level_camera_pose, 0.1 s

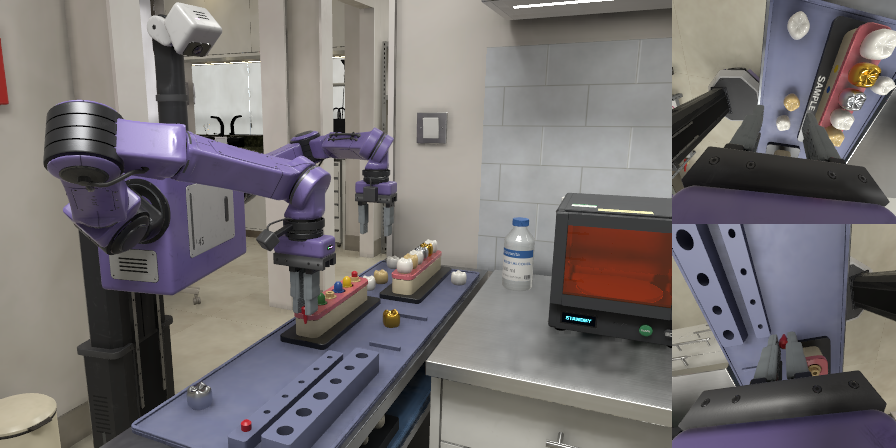R -56 334 901, -1 100 -1, -89 0 45, 13. L 98 307 1368, 0 100 0, 89 0 -45, 55. Base. Camera 445, 0 21 98, 100 1 0
R486583475499600499411500545013 L525577592500600500589500455055 B500500500

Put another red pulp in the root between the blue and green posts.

R490581491500600500411500545000
